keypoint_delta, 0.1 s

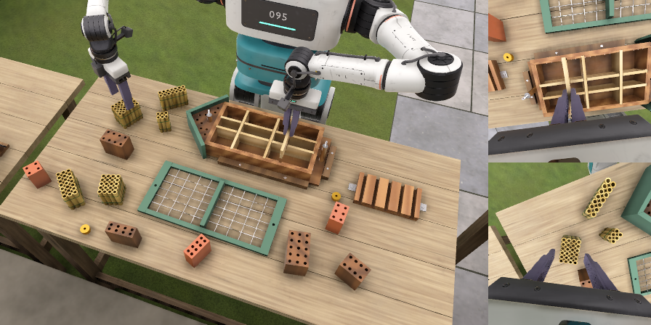R -373 925 860, 0 100 0, 69 0 -73, 74. L 138 928 735, 0 100 0, -95 0 32, 7. Base. Camera 1029, 0 83 56, 100 -1 0

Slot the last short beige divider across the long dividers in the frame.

R500500500 L500507500507501498494501502 B500500500
